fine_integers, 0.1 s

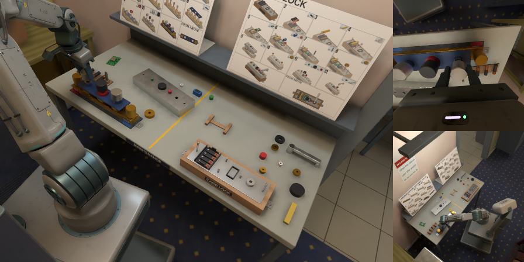R 469 280 111, 17 -4 -98, 23 97 0, 39. Base. Camera -171 -319 745, 65 15 -75, 34 -93 11
46931,28048,11127,3435,29463,-368,3916,0,0,0

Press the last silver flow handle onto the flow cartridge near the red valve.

46925,28032,10413,3432,29461,-365,2914,4,3,-2
